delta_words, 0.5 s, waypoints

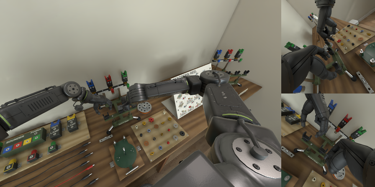R -83 464 360, -7 99 -9, -52 4 85, 0, tips 18 37 68, 14 41 105, 5 37 63, -8 34 56, -19 32 50. L -198 463 356, 6 99 -8, -83 1 -56, 48, tips 13 -9 104, 20 -70 105, 5 -70 105, -9 -34 55, -18 -33 50. Base. Head -30 43. Camera 1473, 0 69 73, 100 0 0

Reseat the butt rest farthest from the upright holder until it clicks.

R right 2 near 2 tipnear 2 tipright 1t500500500i500500500m500500500r500500500l500500500 L near 1 close 1t500500500i500500500m500500500r500500499l501500499 B500500500 E500500
